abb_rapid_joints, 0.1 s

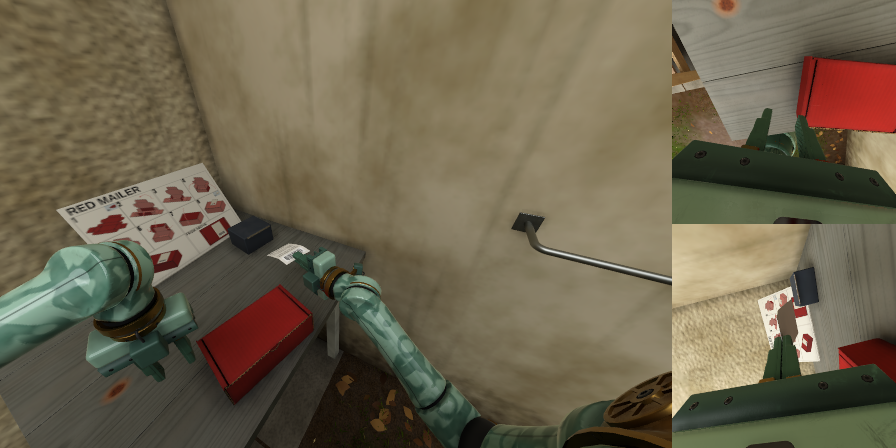R joints 16 8 -12 112 26 -39 95, 595 -139 161, 94 33 -10, -10 -4 -99, 0. L joints 80 33 -71 111 125 -130 133, 444 128 152, -1 0 -100, 23 -97 0, 34. Torso joints 302. Base. Head -26 34. Camera 160 -39 557, 75 -36 -56, -43 -90 0
T_ROB_R: MoveAbsJ [15.7,8.0,-12.4,112.4,26.4,-38.8,94.6], vmax, fine, tool0;
T_ROB_R: g_MoveTo 0.0;
T_ROB_L: MoveAbsJ [79.9,33.3,-71.1,110.7,125.3,-129.6,133.4], vmax, fine, tool0;
T_ROB_L: g_MoveTo 33.8;
Set_torso [302.0];
Set_base [0.0,0.0,0.0];
Set_head [-25.7,33.7];

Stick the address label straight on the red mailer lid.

T_ROB_R: MoveAbsJ [8.2,5.2,-14.6,119.8,20.7,-39.4,95.7], vmax, fine, tool0;
T_ROB_L: MoveAbsJ [80.0,33.3,-71.2,110.8,125.4,-129.6,133.5], vmax, fine, tool0;
Set_base [-0.1,0.0,0.0];
